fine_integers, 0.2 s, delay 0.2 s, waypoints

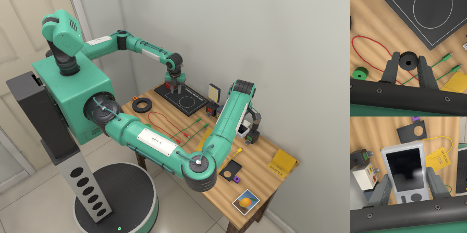R 510 -511 307, 0 0 -100, -100 -3 0, 57. L 559 -33 169, 0 -1 -100, 63 -78 1, 30. Base. Camera -130 -926 1158, 41 55 -73, 77 -64 -4
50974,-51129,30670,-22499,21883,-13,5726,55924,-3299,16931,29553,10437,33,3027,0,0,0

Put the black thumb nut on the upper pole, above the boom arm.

50970,-51225,30709,-22579,21837,-32,4739,59153,2877,24647,26000,17610,-52,2033,-16,-10,-1
